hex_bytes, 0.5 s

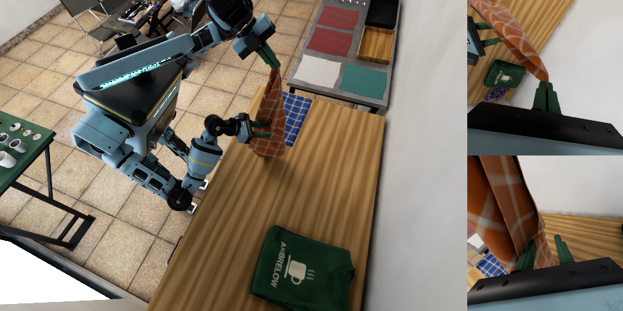R 88 750 550, 92 37 12, 14 -1 -99, 37. L 94 450 561, 64 72 -28, 76 -64 9, 2. Base. Camera 1852, -5 86 51, 100 5 0

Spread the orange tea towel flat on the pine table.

7DE80E8E07F57F86A9AAE800800800800800800FE0800800800
